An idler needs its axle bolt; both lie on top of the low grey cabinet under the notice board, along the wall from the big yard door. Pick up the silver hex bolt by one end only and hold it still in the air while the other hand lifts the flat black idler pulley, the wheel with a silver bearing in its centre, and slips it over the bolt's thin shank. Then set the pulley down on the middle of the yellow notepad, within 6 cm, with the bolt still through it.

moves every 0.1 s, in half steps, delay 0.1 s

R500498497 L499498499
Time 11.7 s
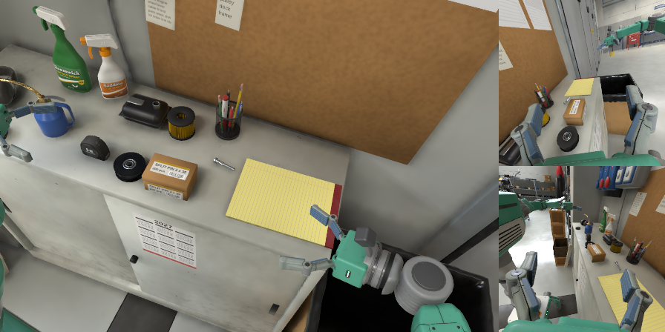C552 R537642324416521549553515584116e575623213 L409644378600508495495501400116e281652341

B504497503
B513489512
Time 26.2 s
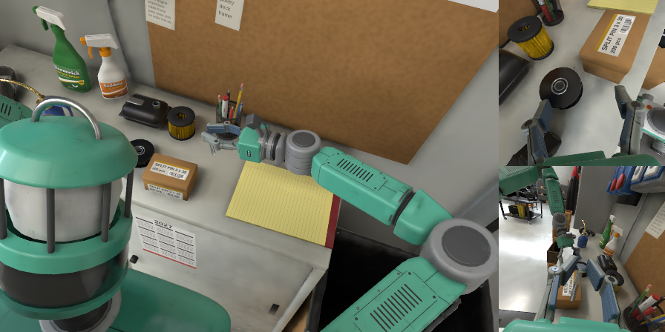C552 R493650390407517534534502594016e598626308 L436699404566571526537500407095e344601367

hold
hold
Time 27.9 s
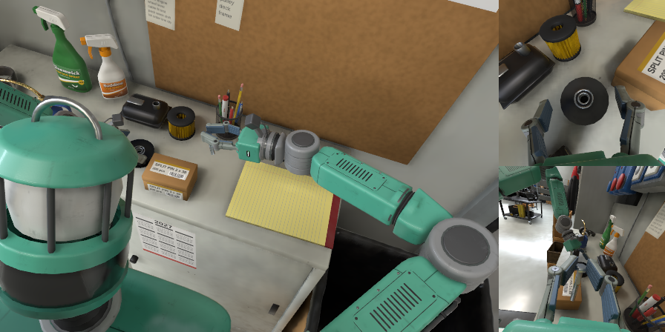C552 R493650390407517533534502594016e598626308 L440699417559569541557500418095e352601372

L501502499
L504510501
L507518504
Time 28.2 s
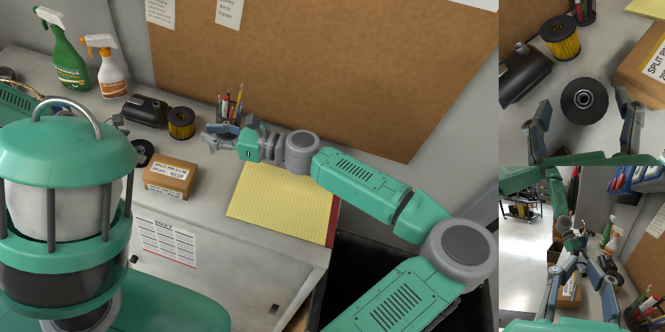C552 R493650390407517534534502594016e598626308 L440700417559569541557500418095e353602373

R500498497 L509522505
L509522505501502499500
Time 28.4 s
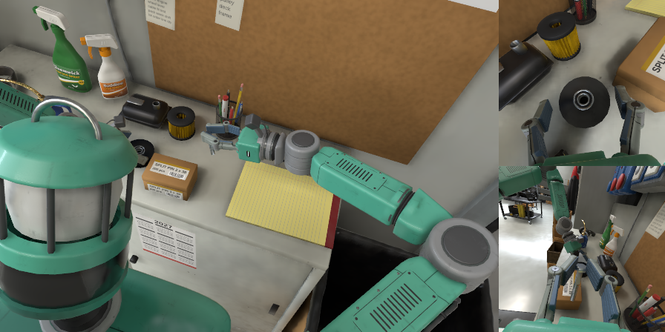C552 R493650390407517534534502594016e598626308 L441703418559569541557500418095e353605375

L507522504
L506518503e515518516
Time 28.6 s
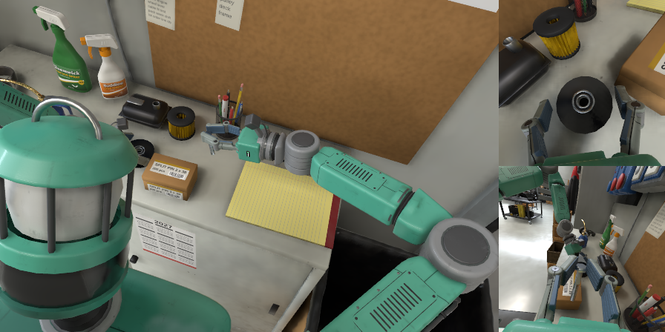C552 R493650390407517534534502594016e598626308 L442705419560569541557500418095e353607376

L506514503e516510512
Le509508508
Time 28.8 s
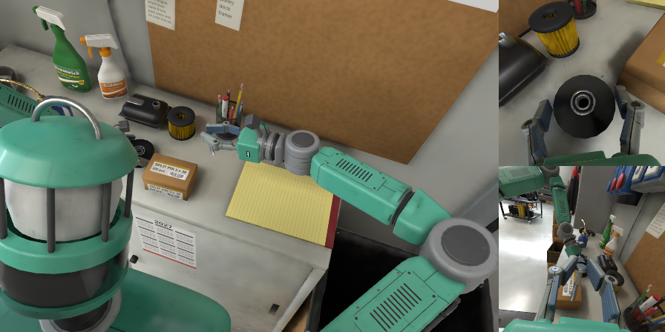C552 R493650390407517534534502594016e598626308 L443708419560569541556500417095e355609378

hold
hold
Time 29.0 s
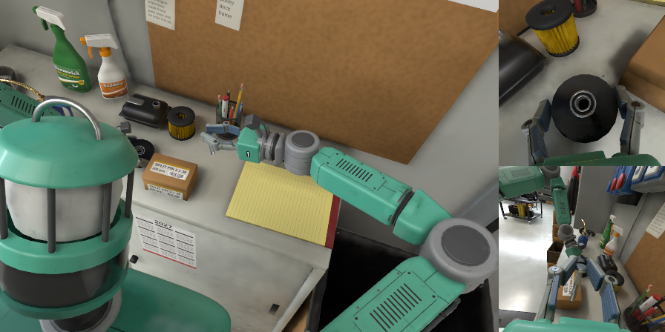C552 R493650390407517533534502594016e598626308 L443709420560569541556500417095e355610378

L498498496501500501477
L500498497
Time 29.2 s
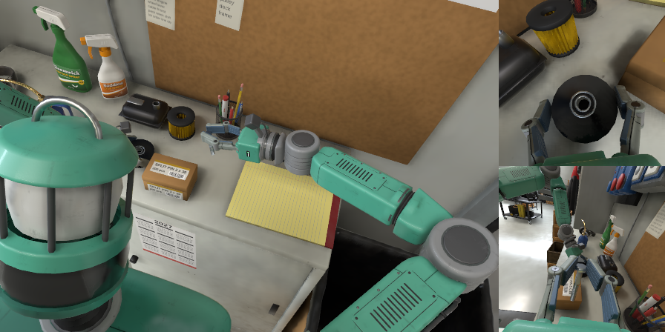C552 R493650389407517533534502594016e598626308 L443708420560569541556500417095e355609378

L501496499500500500500
hold
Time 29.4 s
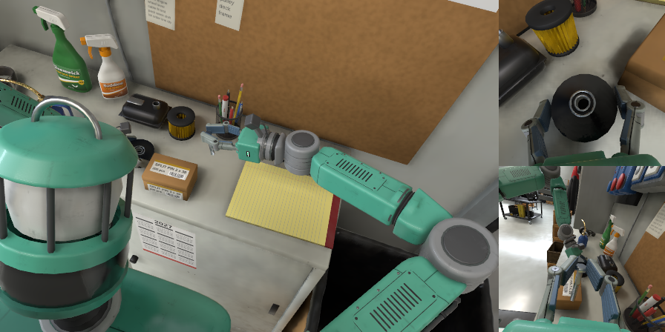C552 R493650389407517533534502594016e598626308 L443709419560569541556501417095e355609378

hold
hold
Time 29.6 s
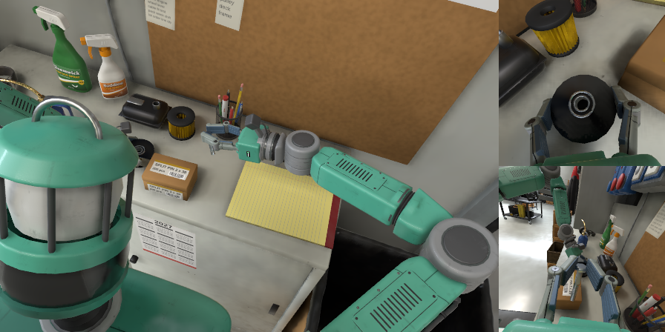C552 R493650389407517533534502594016e598626308 L443708420560569541556501417086e355609378

L500494497
L498486496
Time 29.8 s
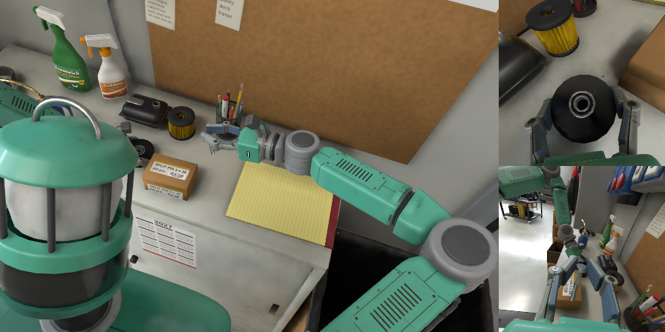C552 R493650390407517533534502594016e598626308 L443708420560569541556500417086e355609378

L498474496
L497452494
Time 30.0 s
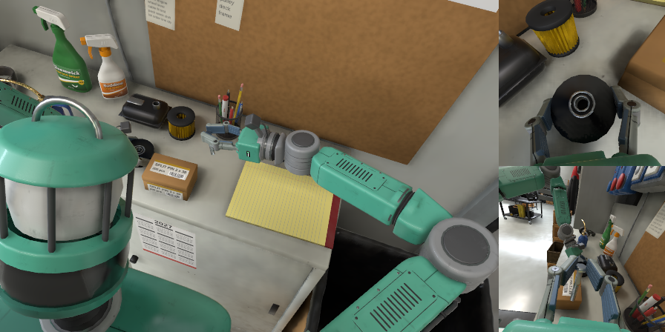C552 R493650390407517533534502594016e598626308 L443708419560569541557500418086e355609377

L500430492
L505416483499504499500
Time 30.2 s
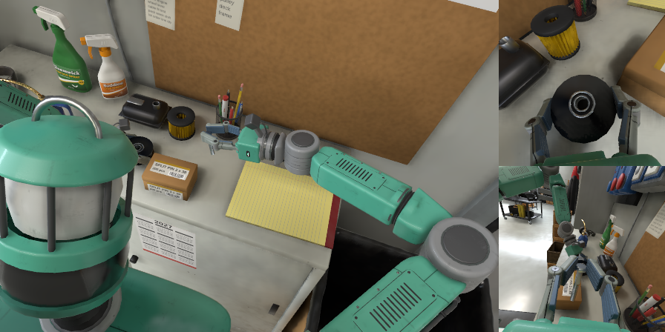C552 R493650390407517533534502594016e598626308 L443704419560569541556500417086e355605375

L516412474498510496500
L535426459498518493500
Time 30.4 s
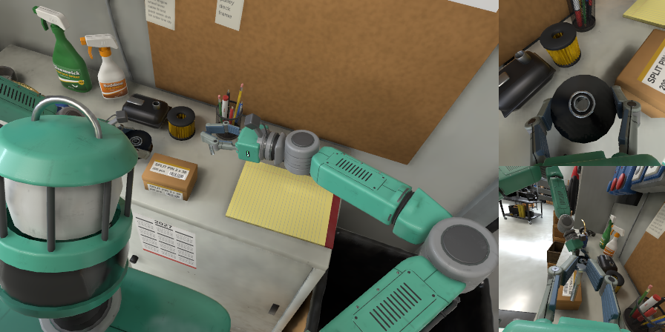C552 R493650390407517533534502594016e598626308 L443693417561568539555499416086e354595368

L551444444498526490500
L561466436498530487500
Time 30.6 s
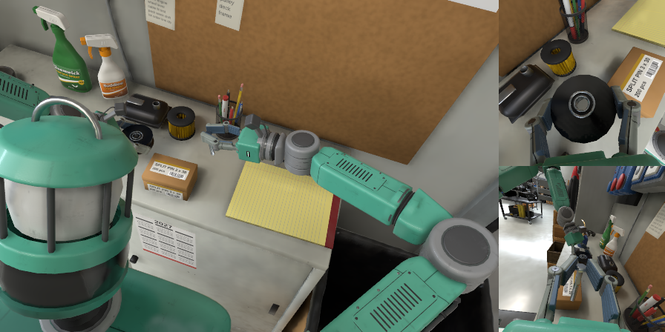C552 R493650389407517533534502594016e598626308 L448686412566567534548497412086e354593366

L565478435497532486500
L565484435497534486500
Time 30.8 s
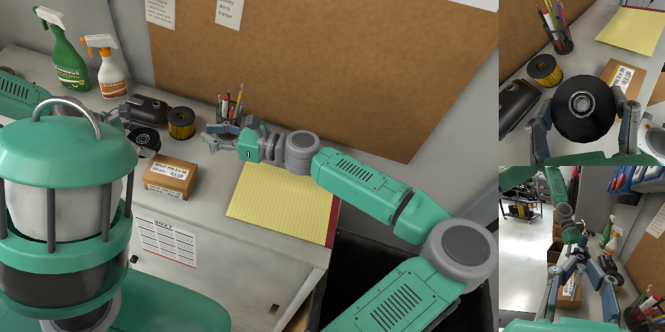C552 R493650389407517534534502594016e598626308 L453683407571565528540495409086e353594367

L565484435498534485500
L569482436498534485500
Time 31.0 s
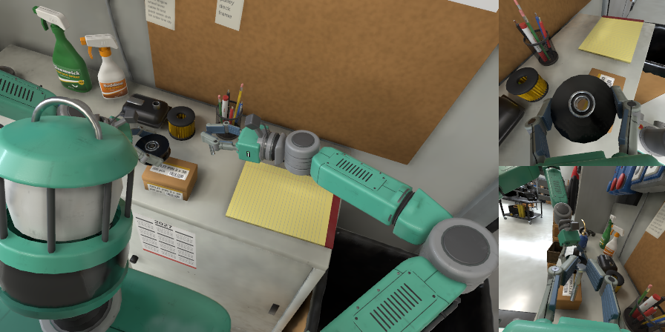C552 R493650390407517534534502594016e598626308 L460682401577562518529492404086e353598370

L577480440497532486500
L581476453497526489500
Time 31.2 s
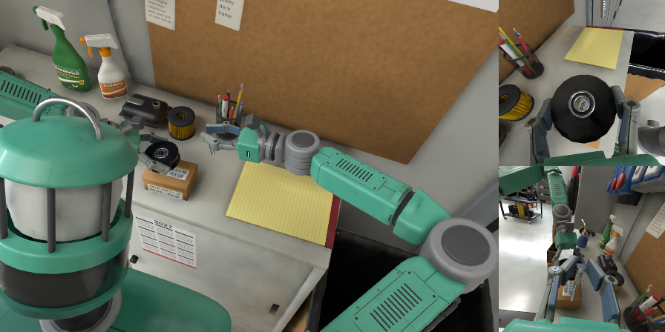C552 R493650390407517534534502594016e598626308 L467681394581558508516490402086e354603374

L582474467500518492500
L576472480500510494500
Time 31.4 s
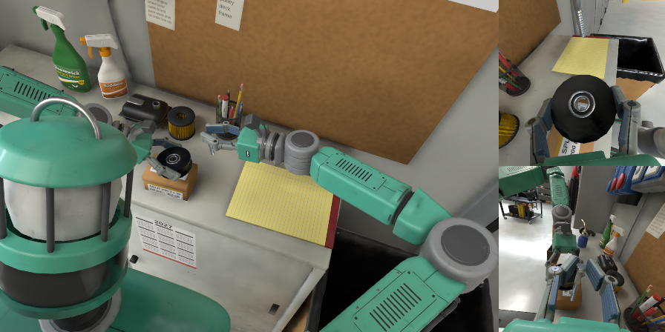C552 R493650390407517534534502594016e598626308 L476679389584554499506489401086e359605377

L566474490500504497500
L545480495500502497500
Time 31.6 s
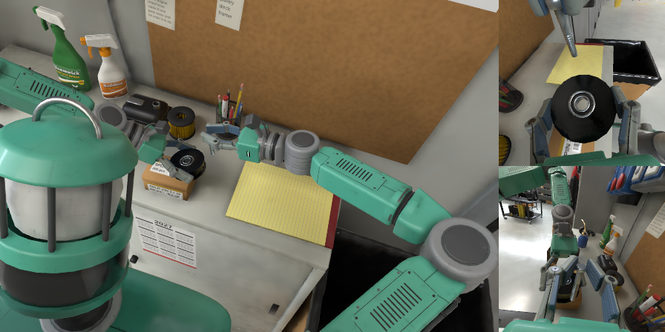C552 R493650390407517533534502594016e598626308 L484676387585553495501488401086e365605379

L524486498
L510490501
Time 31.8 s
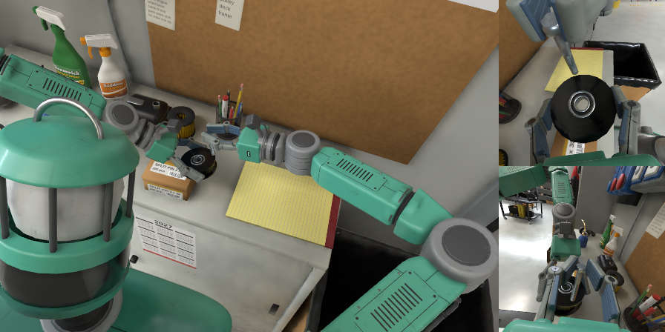C552 R494650389407517533534502594016e598626308 L490674386585553494500488401086e370605380

L503494500
hold
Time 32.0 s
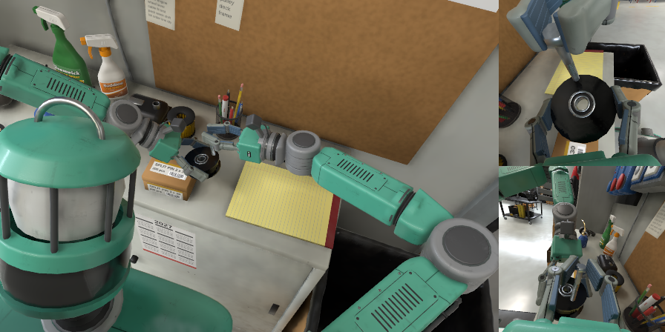C552 R494650389407517533534502594016e598626308 L492674387585552494500488401086e371605380

hold
hold
hold
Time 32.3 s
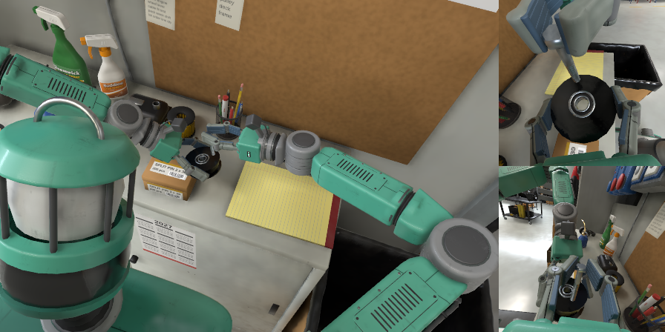C552 R494650389407517533534502594016e598626308 L492674387585552494500488401086e371605380

hold
L493496499
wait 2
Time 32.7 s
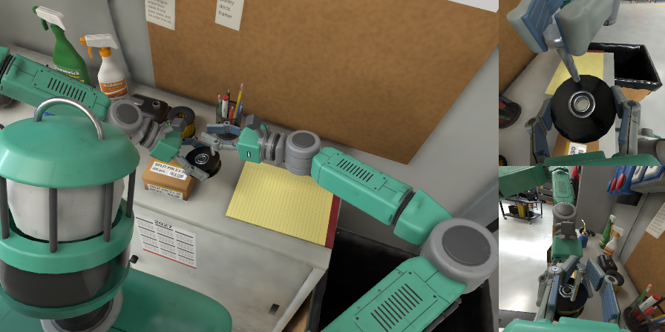C552 R494650389407517533534502594016e598626308 L491674387585552494500488401086e371605380

hold
hold
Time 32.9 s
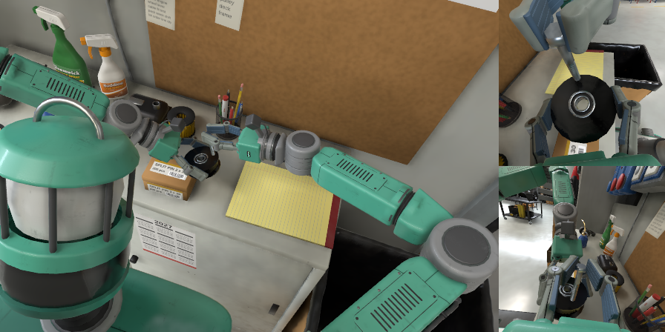C552 R494650389407517533534502594016e598626308 L491674387585552494500488401086e371605380

L504494498
L511492497
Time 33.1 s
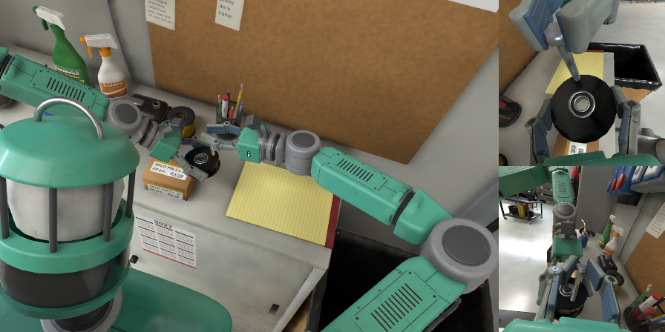C552 R494650389407517534534502594016e598626308 L491674387585552494500488401086e371605380

L521490498
L528490499
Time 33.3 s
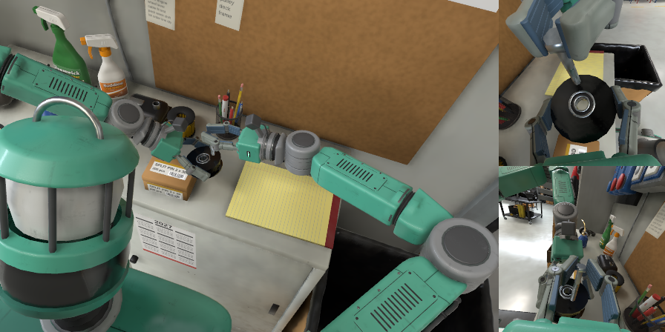C552 R494650389407517534534502594016e598626308 L493673387585552494500488401086e372605380

L527490497
L520490499
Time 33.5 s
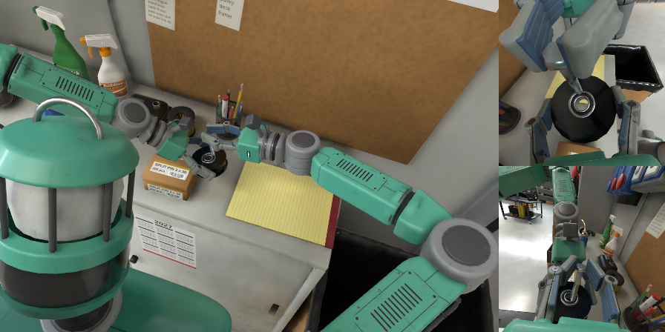C552 R494650389407517534534502594016e598626308 L497673387585552494500488401086e375604381

L508486500
L500480500
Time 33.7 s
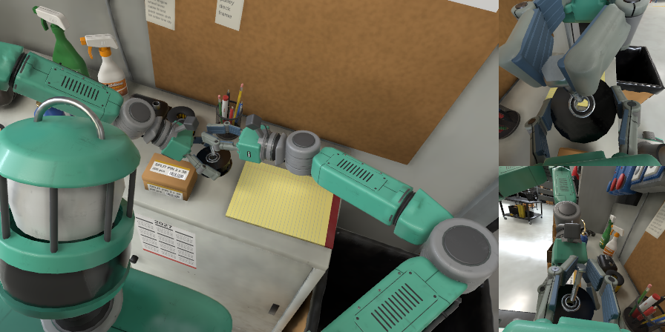C552 R494650389407517533534502594016e598626308 L499672387585552494500488401086e378604381

L494476500
L493474499
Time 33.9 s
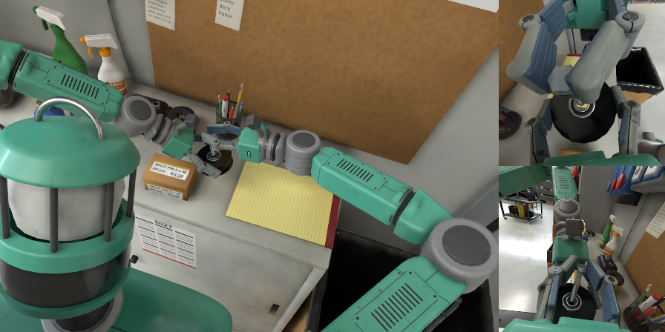C552 R494650389407517533534502594016e598626308 L499670387585552494500488401086e378602380

L492468500
L490460502
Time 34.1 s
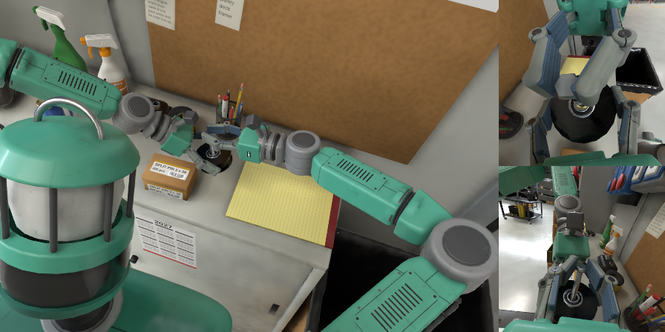C552 R494650389407517533534502594016e598626308 L498667388585552494500488401086e377599378

L489458503
L489458503e492480485
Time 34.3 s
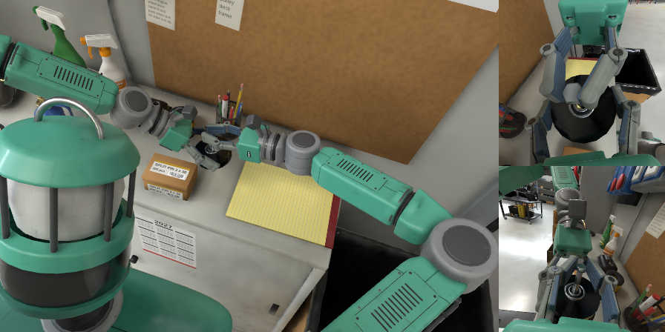C552 R494650389407517533534502594016e598626308 L498664388585552494500488401086e377598377

L490468502e495488490
L493478502e498494496
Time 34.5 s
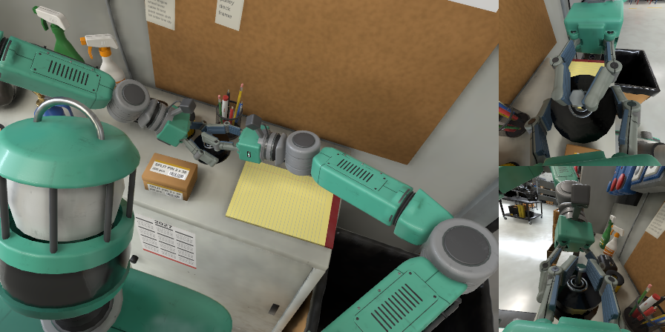C552 R494650389407517533534502594016e598626308 L497660389585552494500488401086e375595375

L496488499e501500499
Le504502501
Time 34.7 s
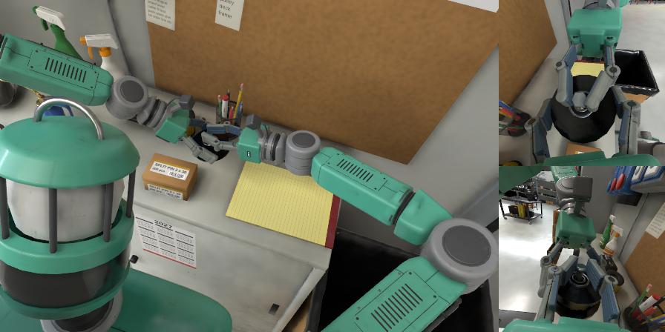C552 R494650389407517534534502594016e598626308 L496658389585552494500488401086e375594374

hold
hold
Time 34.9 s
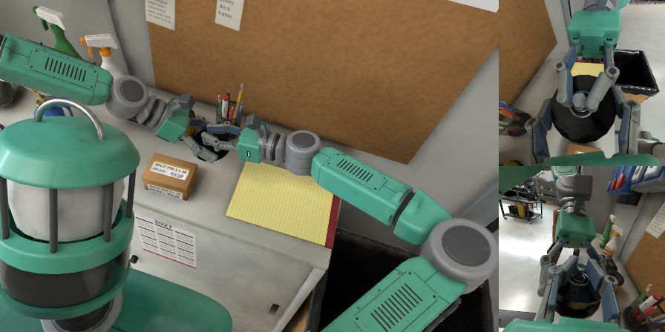C552 R494650389407517534534502594016e598626308 L496658389585552494500488401086e375594374

R497498497500500500515
hold
hold
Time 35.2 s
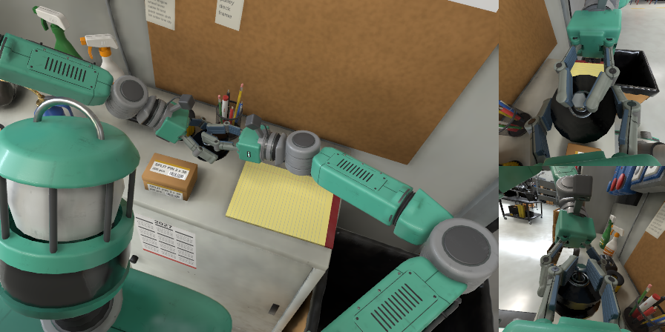C552 R494650389407517533534502594016e598626308 L496658389585552494500488401086e375594374

hold
hold
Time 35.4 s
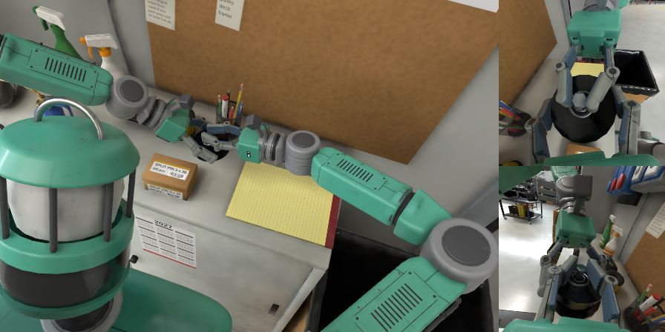C552 R494650389407517533534502594031e598626308 L496658389585552494500488401086e375594374

hold
R500496497
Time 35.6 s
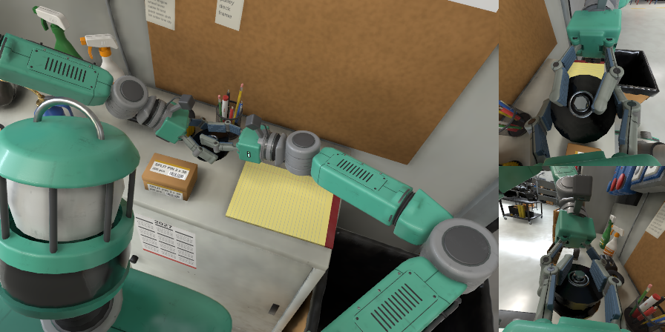C552 R494650389407517533534502594031e598626308 L496658389585552494500488401086e375594374

R505490494
R514482491
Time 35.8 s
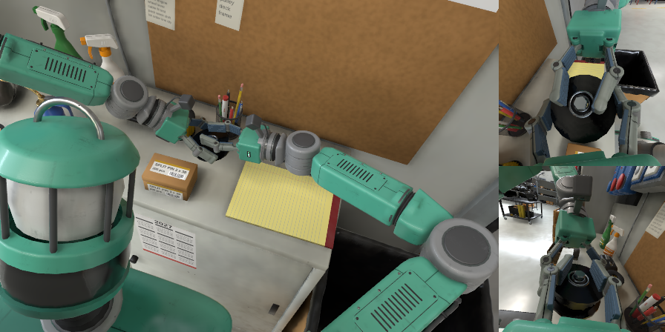C552 R494650389407517533534502594031e599626307 L496658389585552494500488401086e375594374

R529470486e512490475
R544460481e517488464
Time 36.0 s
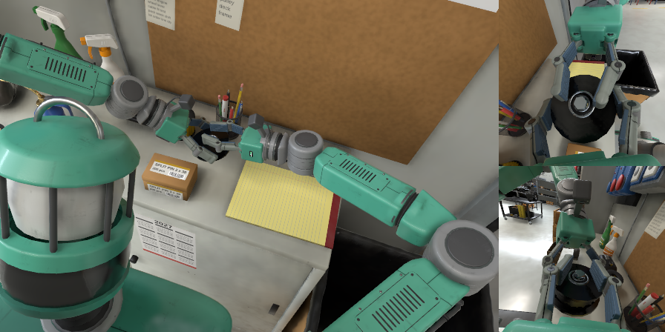C552 R495649389407517533534502594031e599625306 L496658389585552494500488401086e375594374

R550448478
R550436478 L500496497501500501500
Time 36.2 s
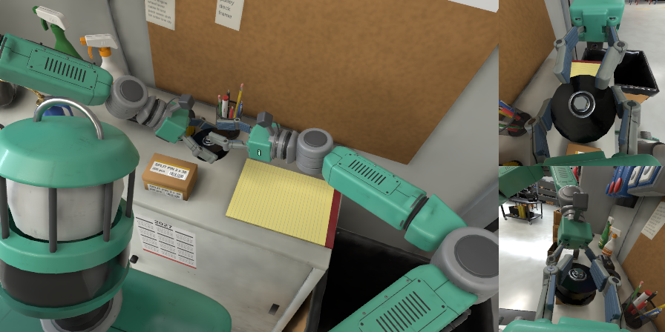C552 R500645387407517534534502594031e601624302 L496658389585552494500488401086e375594374

R547422481 L507500498501502501500
R544412481 L518506498503506503500
